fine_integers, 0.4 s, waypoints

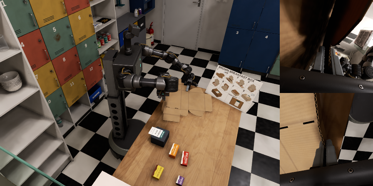R 380 -73 85, 10 17 -98, -99 0 -11, 3. L 587 128 48, -15 -98 -15, 10 -17 98, 10. Base. Camera 474 -1444 1305, -18 75 -64, 98 20 -3
38025,-7295,8463,-20941,20664,713,253,58744,12846,4826,17306,-222,-2084,1005,0,0,0

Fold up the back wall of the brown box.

38069,-6990,7864,-20971,20895,495,10,58808,12782,5325,17136,-1074,-1394,38,3,0,-2
